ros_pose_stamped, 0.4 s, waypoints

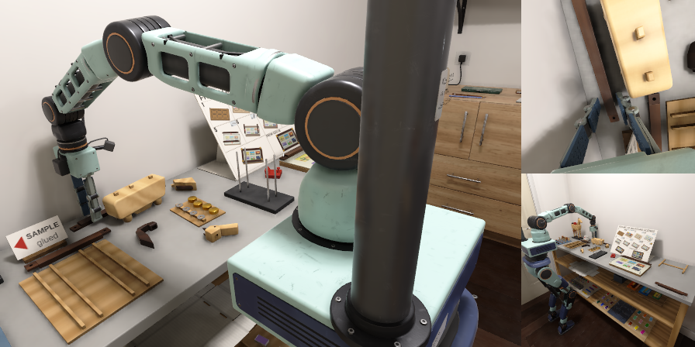R 726 100 33, 8 1 -100, -99 -8 -8, 38. Base. Camera -171 378 477, 63 -66 -41, -74 -66 -6
pose: {position: {x: 0.7258, y: 0.0999, z: 0.0328}, orientation: {x: -0.736, y: 0.676, z: -0.029, w: 0.030}}
gripper: {position: 0.0375}
base: {forward: 0.0000, left: 0.0000, turn_left: 0.000}

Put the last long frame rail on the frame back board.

pose: {position: {x: 0.7275, y: 0.1010, z: 0.0268}, orientation: {x: -0.738, y: 0.673, z: -0.030, w: 0.033}}
